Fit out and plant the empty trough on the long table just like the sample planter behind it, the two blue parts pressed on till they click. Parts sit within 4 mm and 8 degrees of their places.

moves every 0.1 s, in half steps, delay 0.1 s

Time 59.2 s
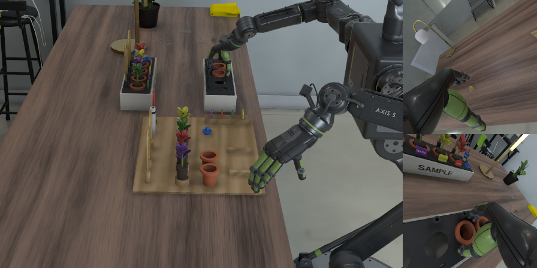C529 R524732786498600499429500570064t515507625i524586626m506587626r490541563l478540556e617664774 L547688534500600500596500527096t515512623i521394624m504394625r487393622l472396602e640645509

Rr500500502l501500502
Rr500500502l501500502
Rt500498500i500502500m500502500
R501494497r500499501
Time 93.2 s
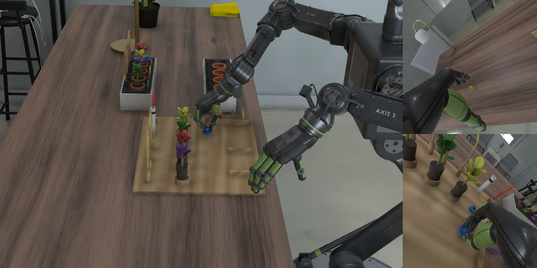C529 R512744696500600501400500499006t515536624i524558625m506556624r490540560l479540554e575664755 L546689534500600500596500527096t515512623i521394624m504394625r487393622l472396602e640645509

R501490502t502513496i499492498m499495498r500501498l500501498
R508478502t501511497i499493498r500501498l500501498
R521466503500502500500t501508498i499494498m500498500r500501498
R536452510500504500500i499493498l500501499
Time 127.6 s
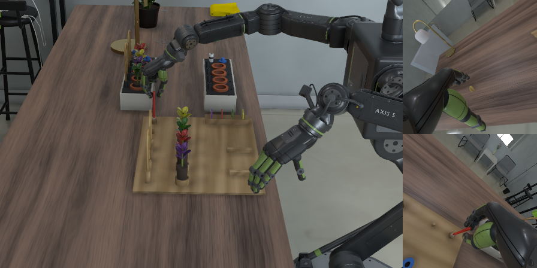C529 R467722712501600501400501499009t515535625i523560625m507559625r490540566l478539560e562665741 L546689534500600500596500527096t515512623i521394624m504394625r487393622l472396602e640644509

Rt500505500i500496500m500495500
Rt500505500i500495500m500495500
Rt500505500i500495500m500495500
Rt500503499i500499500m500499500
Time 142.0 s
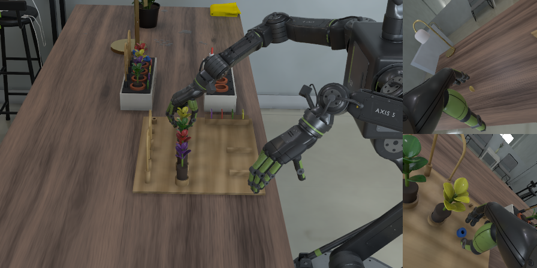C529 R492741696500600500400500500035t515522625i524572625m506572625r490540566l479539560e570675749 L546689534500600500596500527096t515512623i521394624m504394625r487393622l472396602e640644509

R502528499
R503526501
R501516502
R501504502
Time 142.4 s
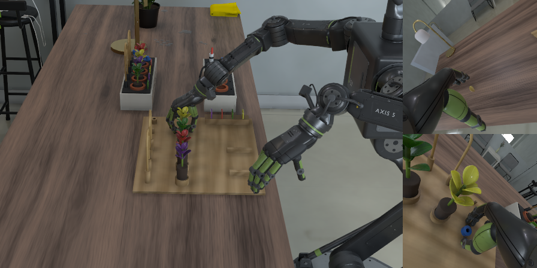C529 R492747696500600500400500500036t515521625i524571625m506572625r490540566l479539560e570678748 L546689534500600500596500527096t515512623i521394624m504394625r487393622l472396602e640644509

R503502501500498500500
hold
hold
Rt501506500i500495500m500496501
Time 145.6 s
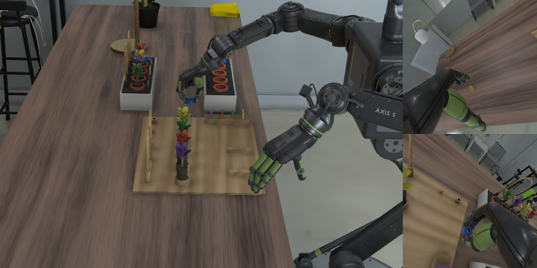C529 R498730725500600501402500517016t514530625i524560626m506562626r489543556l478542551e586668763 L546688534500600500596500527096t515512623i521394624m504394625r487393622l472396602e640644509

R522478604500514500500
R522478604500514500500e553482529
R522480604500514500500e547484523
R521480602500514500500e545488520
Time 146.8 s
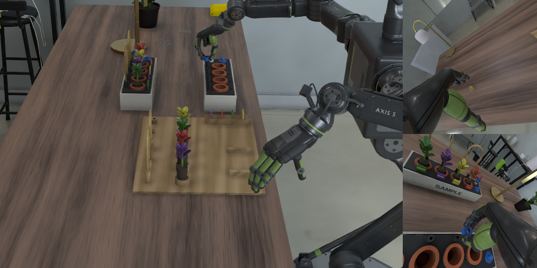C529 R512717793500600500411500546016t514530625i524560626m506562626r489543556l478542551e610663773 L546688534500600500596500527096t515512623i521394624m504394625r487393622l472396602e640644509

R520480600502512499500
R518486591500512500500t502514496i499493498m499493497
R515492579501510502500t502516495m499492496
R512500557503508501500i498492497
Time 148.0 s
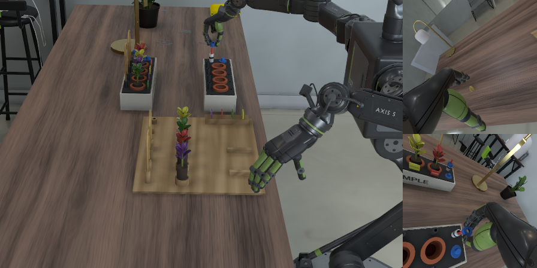C529 R517715817500600500417500556016t515530625i524560626m506561626r489543556l478542551e607664772 L546688534500600500596500527096t515512623i521394624m504394625r487393622l472396602e640644509

hold
R499498498
R498498497
R499498496
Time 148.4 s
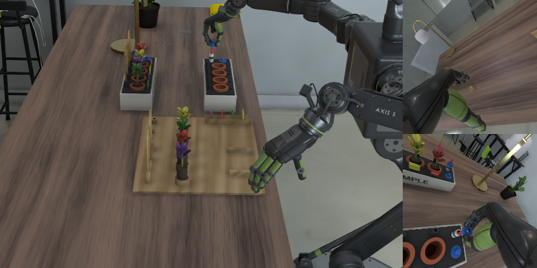C529 R517715817500600500417500556016t515530625i524560626m506561626r489543556l478542551e607664772 L546688534500600500596500527096t515512623i521394624m504394625r487393622l472396602e640644509

hold
hold
hold
R500502500496500505500
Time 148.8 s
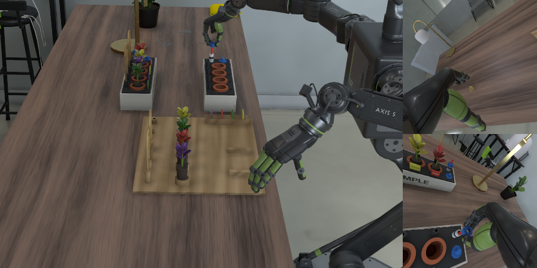C529 R517716817500600500417500556016t515530625i524560626m506561626r489543556l478542551e607664772 L546688534500600500596500527096t515512623i521394624m504394625r487393622l472396602e640644509

R500506500494500509500
R503508501
R502512499t500512497
R499514498
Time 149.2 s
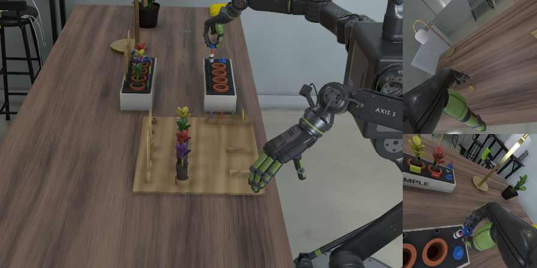C529 R517717817496600497417498556016t515530625i524560626m506561626r489543556l478542551e608664772 L547688534500600500596500527096t515512623i521394624m504394625r487393622l472396602e640644509

R499516498498500501500
R500516500490500507500
R501516504482500512500
R503514508478500515500
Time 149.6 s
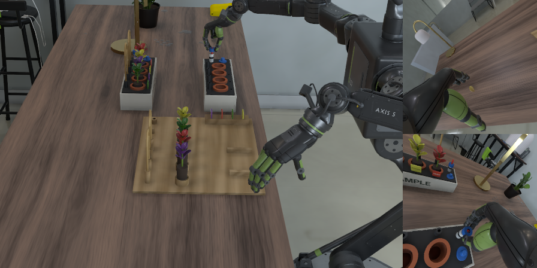C529 R517722817491599490417498556016t514530625i524560626m506562626r489543556l478542551e607666772 L546688534500600500596500527096t515512623i521394624m504394625r487393622l472396602e640644509

R504510507480500513500
R502506503
R500504500
hold
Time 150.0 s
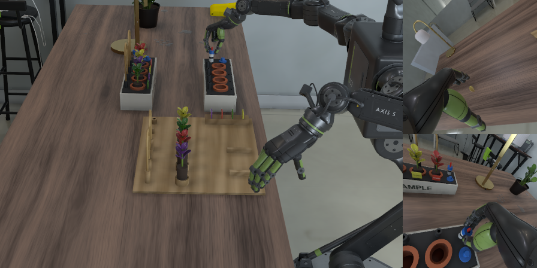C529 R517724818485597481418498557016t514530625i524560626m506562626r489543556l478542551e607667772 L547688534500600500596500527096t515512623i521394624m504394625r487393622l472396602e640644509

R499500496
R498502494t502514496i499494498m500493497
R496502493503500498500t502516496i499493498m500492497
R494502492508500494500t502516495m500492496
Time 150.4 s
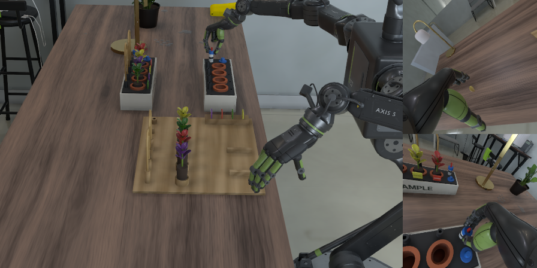C529 R517724817485597482418498557016t514530625i524560626m506561625r489543556l478542551e607667772 L547688534500600500596500527096t515512623i521394624m504394625r487393622l472396602e640644509

R495502489515500490500
R496502491520500487500t502514496m500493497e497486502
R497498495520500487500t501511497i499495498
R499498498513500491500
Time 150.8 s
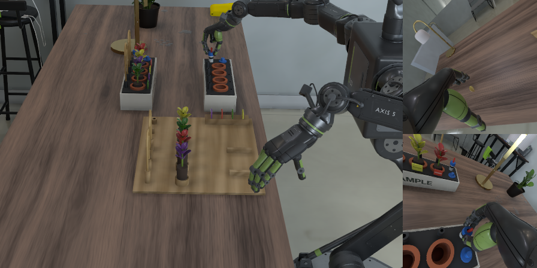C529 R516725816493600493417498556015t514530624i524560626m506562625r489543556l478542551e606666772 L546688534500600500596500527096t515512623i521394624m504394625r487393622l472396602e640644509

R503500501
R504500502m500493497
R502500503
R502500503
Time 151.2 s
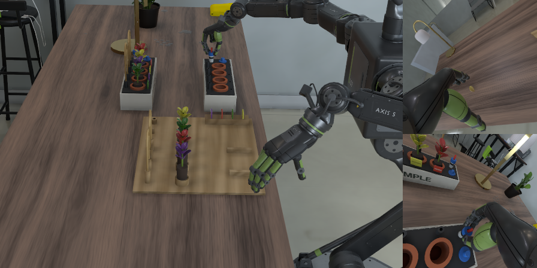C529 R516725817496600497417498556016t514530624i524560625m506562625r489543556l478542551e606665772 L547688534500600500596500527096t515512623i521394624m504394625r487393622l472396602e640644509

hold
hold
Rt501506499i499497500m500497499
Rt501500500i500499500m500499500
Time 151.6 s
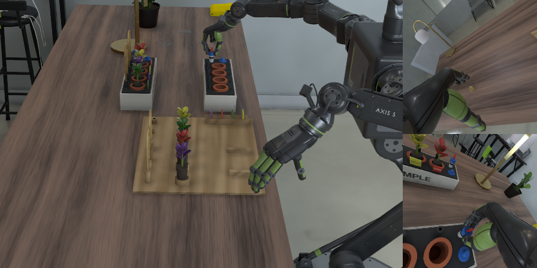C529 R516725817496600497417498556016t514530624i524560625m506562625r489543556l478542551e606665772 L547688534500600500596500527096t515512623i521394624m504394625r487393622l472396602e640644509

Rt500498500i500502500m500502500
Rt500496500i500504500m500504500
Rt500496500i500508500m500506500r500499502l500499501
Rr501497503l501498505
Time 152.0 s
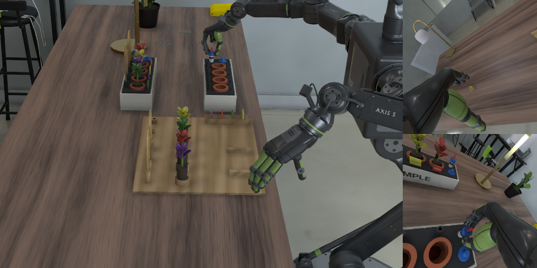C529 R517725817496600497417499556022t514526625i524563626m506564625r489543556l478542551e606665772 L546688534500600500596500527096t515512623i521394624m504394625r487393622l472396602e640644509

Rt501500500m500502500r500498506l500499504
Ri499501500r500499504l501498504
R501492497r500500503l501499504
R501486497r500500502l501499504
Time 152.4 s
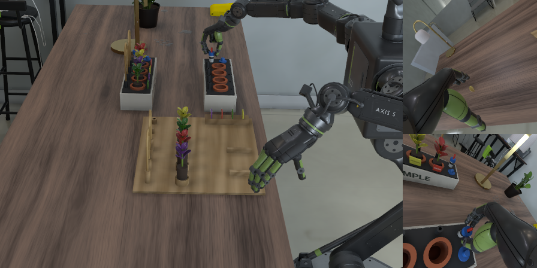C529 R517725817496600497417499556027t515525625i524568626m506568626r490540562l479539556e606665772 L546688534500600500596500527096t515512623i521394624m504394625r487393622l472396602e640644509

R502482499t500501500r500500502l500501503
R502482499r500500502l500500502
R507486496502500499500r500500502
R512492489505500494500r500500502
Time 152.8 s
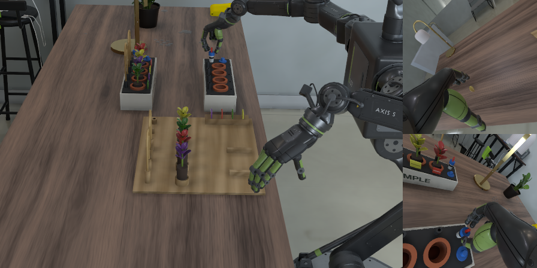C529 R517722817496600497417498556027t515526625i523568626m506568626r490540564l478539559e607664772 L546688534500600500596500527096t515512623i521394624m504394625r487393622l472396602e640644509

R514496488506500491500
R512498492
R509498496
R503498498
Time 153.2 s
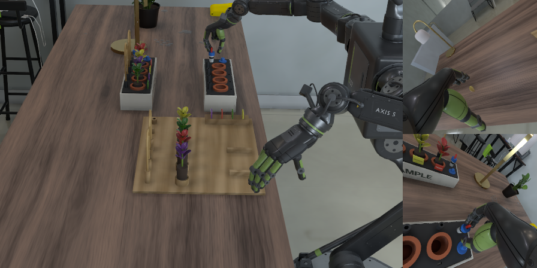C529 R520722815500600500417500556027t515526625i523568626m506568626r490540566l478539560e610664773 L546688534500600500596500527096t515512623i521394624m504394625r487393622l472396602e640644509

hold
hold
hold
hold
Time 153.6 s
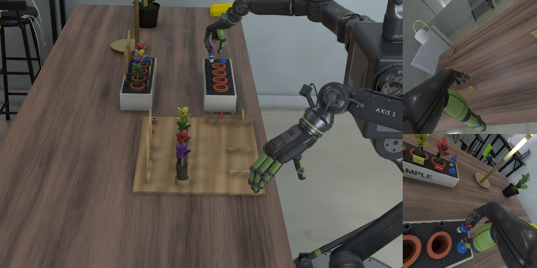C529 R520722815500600500417500556027t515526625i523568626m506568626r490540566l478539560e610664773 L546688534500600500596500527096t515512623i521394624m504394625r487393622l472396602e640644509

R501500497
R501504497
R502504499
R502506499
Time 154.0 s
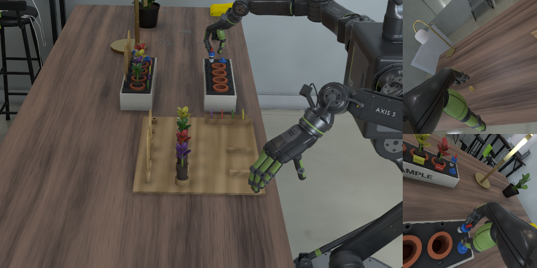C529 R520722815500600500417500556026t515526625i523568626m506567625r490540566l478539560e610664773 L547688534500600500596500527096t515512623i521394624m504394625r487393622l472396602e640644509

R502508499
R502512499i501499500
R503516501
R503520501
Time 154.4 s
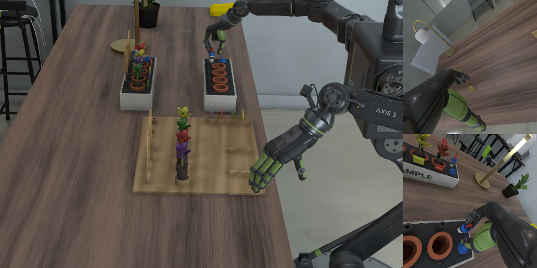C529 R519722815499600501417499556026t515526625i524567625m506567625r490540566l478539560e610664773 L547688534500600500596500527096t515512623i521394624m504394625r487393622l472396602e640644509

R502524499
R502528499i500501500m501501501
R503534501m501502501
R504538499
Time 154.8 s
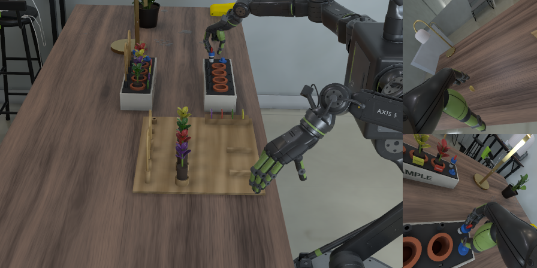C529 R519723815497600501418497556024t515526625i524566624m506565624r490540566l478539560e610664773 L547688534499600500596500527096t515512623i521394624m504394625r487393622l472396602e640644509

R504542499m500503502
R496504505499500498500m500504503
Ri501503502
Rm500504502
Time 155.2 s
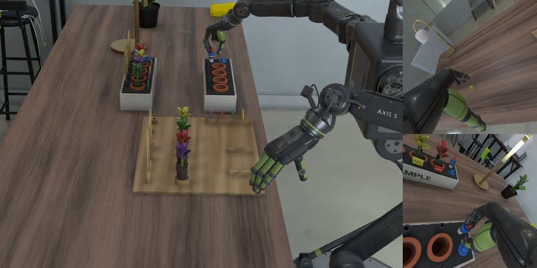C529 R519722815496600502418496556026t515526625i524567625m507567626r490540566l478539560e610664773 L547688534500600500596500527096t515512623i521394624m504394625r487393622l472396602e640644509

Ri500499500m500503501
Rm500504502
hold
hold
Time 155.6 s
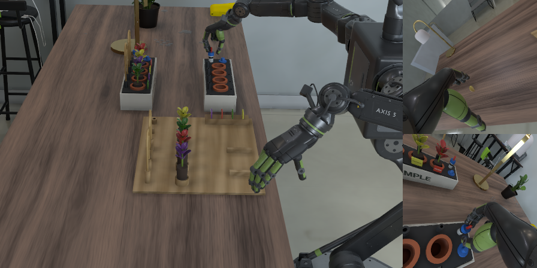C529 R518723815497600501418496556026t515526625i524567625m506567625r490540566l478539560e610664773 L547688534500600500596500527096t515512623i521394624m504394625r487393622l472396602e640644509

R500504500m500503502
R500500500
R502496499
R500492500m500503501
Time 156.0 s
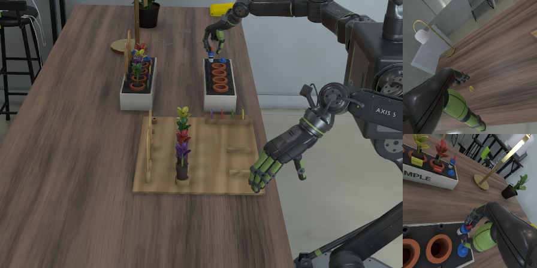C529 R518722815497600501418497556026t515526625i524567625m506568626r490540566l478539560e610664773 L547688534500600500596500527096t515512623i521394624m504394625r487393622l472396602e640644509

R495484503
R491476504m500499499
R491474504m500498499
R494478502m500498499
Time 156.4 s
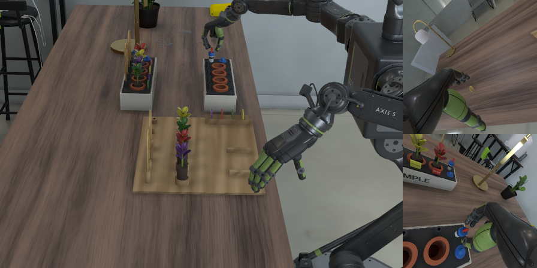C529 R517719816497600501417497556027t515526625i524567625m506569626r490540566l478539560e608664772 L546688534500600500596500527096t515512623i521394624m504394625r487393622l472396602e640644509

R498486501
R500494500
hold
hold
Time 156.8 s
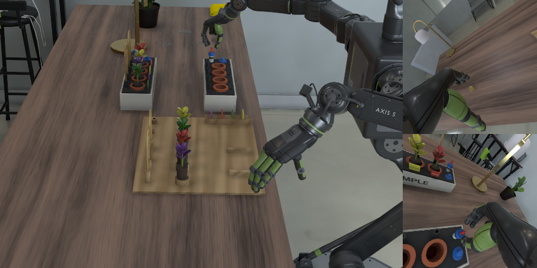C529 R517717817497600501417497556026t515526625i524567625m506568625r490540566l478539560e607663772 L546688534500600500596500527096t515512623i521394624m504394625r487393622l472396602e640644509

R499490498t500506500i500495500m500495500
R499482496
R500478483500494500500i500495500m500495500
R502480467500486500500t500504499m500498499
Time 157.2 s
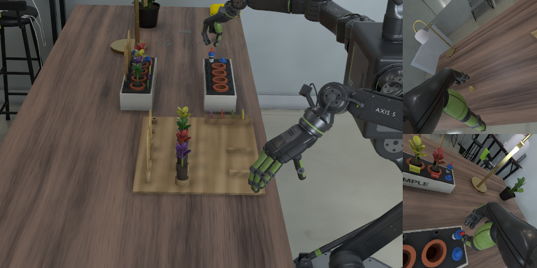C529 R516714815497600501417497555016t515532625i524562626m506563626r490540566l478539560e608663772 L546688534500600500596500527096t515512623i521394624m504394625r487393622l472396602e640644509

R501488441500484500500t501508498i499496499m500496499r500500499l501501498
R500498415500486500500t500501500i500499500m500498500r500500501l501500500
R500506401500486500500t500498500r500500501
R500512396499486498500l500500501
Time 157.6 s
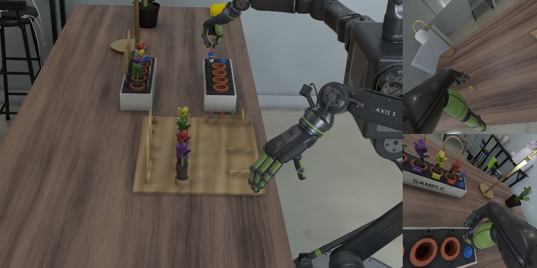C529 R516714799497600501411497545011t515535624i524560625m506560625r490540566l479539559e614662774 L547688534500600500596500527096t515512623i521394624m504394625r487393622l472396602e640644509

R500514396499484498500
R500514396499482498500
R500512396500482500500
R500512396500482500500
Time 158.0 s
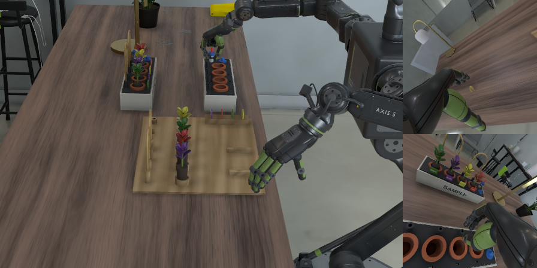C529 R516717776498600501406498534013t515533624i524560625m506561625r490540566l479539560e616663774 L547688534500600500596500527096t515512623i521394624m504394625r487393622l472396602e640644509

R501514395499484498500
R500514396499484498500
R501514398501482497500
R501514398501482497500e469500494
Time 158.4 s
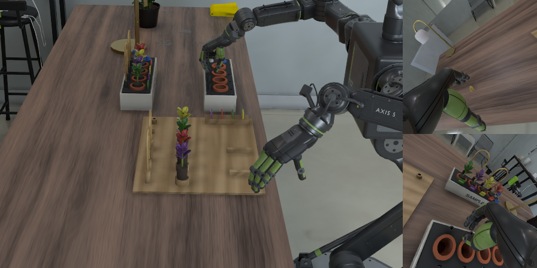C529 R516720754499600501402499521013t515533624i524560625m506561625r490540566l479539560e613664773 L547688534500600500596500527096t515512623i521394624m504394625r487393622l472396602e640644509

R500514396499482498500e464500493
R498514397498484501500e459502489
R501518398500484500500
R500520401500484500500
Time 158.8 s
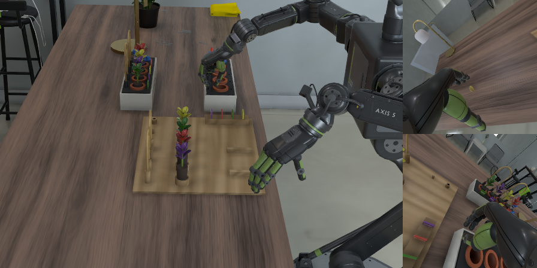C529 R515723734499600501401499511013t515533624i524560625m506561625r490540566l479539560e607664772 L546689534500600500596500527096t515512623i521394624m504394625r487393622l472396602e640644509

R499532413499486498500
R501538430499486498500
R501536458
R502528484
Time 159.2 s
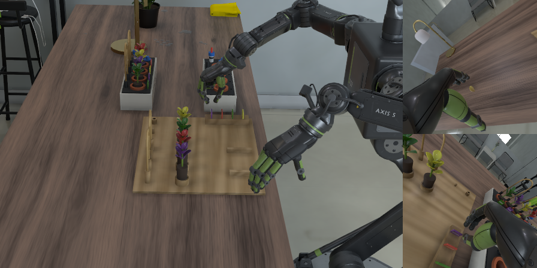C529 R515730717500600500400500500013t515533624i524560625m506561625r490540566l479539560e597667768 L546688534500600500596500527096t515512623i521394624m504394625r487393622l472396602e640645509

R501514497
hold
R501498502
hold
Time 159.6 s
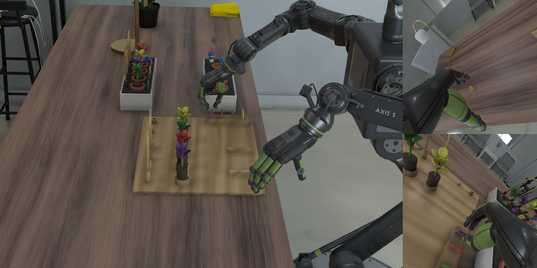C529 R515733716500600500400500500013t515533624i524560625m506561625r490540566l479539560e595668767 L546688534500600500596500527096t515512623i521394624m504394625r487393622l472396602e640645509

hold
hold
hold
R501500502
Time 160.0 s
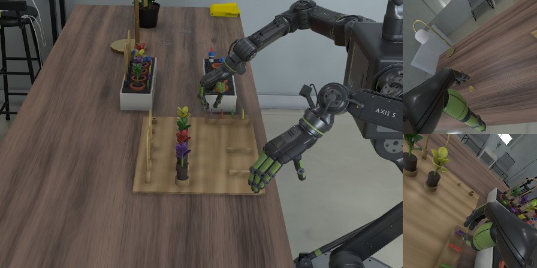C529 R515733716500600500400500500013t515533624i524560625m506561625r490540566l479539560e595668768 L546688534500600500596500527096t515512623i521394624m504394625r487393622l472396602e640645509

R499500503
hold
hold
hold
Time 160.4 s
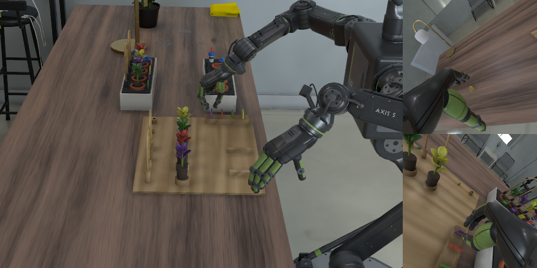C529 R515733716500600500400500500013t515533624i524560625m506561625r490540566l479539560e595668768 L546688534500600500596500527096t515512623i521394624m504394625r487393622l472396602e640645509

R501512502500498500500
R501524502
R501528502
R500526500
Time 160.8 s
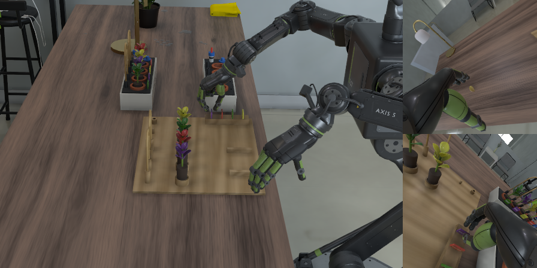C529 R515737716500600500400500499013t515533624i524560625m506561625r490540566l479539560e595669767 L546688534500600500596500527096t515512623i521394624m504394625r487393622l472396602e640645509

R502516499
hold
hold
hold
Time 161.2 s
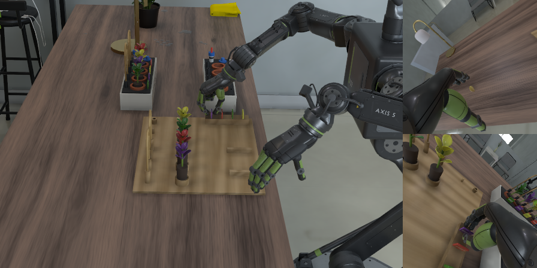C529 R515740716500600500400500499013t515533624i524560625m506561625r490540566l479539560e595671767 L546688534500600500596500527096t515512623i521394624m504394625r487393622l472396602e640645509

Rt500504500i500495500m500495500
hold
Ri500494500m500495500
Rt500503501i500494500m500495500
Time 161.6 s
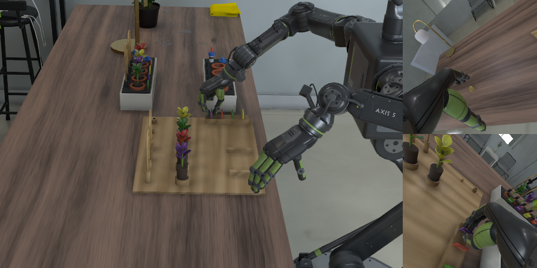C529 R515740716500600500400500499005t515536624i524556626m506556625r490540566l479539560e595671767 L546688534500600500596500527096t515512623i521394624m504394625r487393622l472396602e640645509

Rt500503501i500495500m500495500
Rt500501500m500498500
Rt500505498i499498499m500499499r500500499l500500499
Rt501510496i498496498m500497498r500500497l500500497
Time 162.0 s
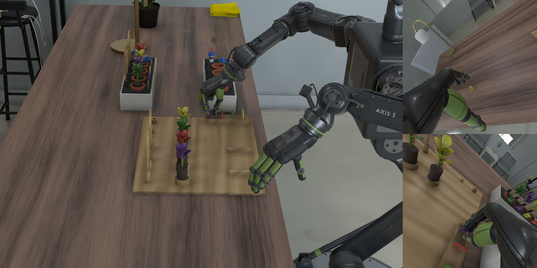C529 R515740716500600500400500499002t515536625i524552626m506553626r490540566l479539560e595671767 L546688534500600500596500527096t515512623i521394624m504394625r487393622l472396602e640645509

Rt501512495i498495497m500495497l501500497
Rr500500497
Rt501511496i499493498m499494497r500500497l501501497
hold
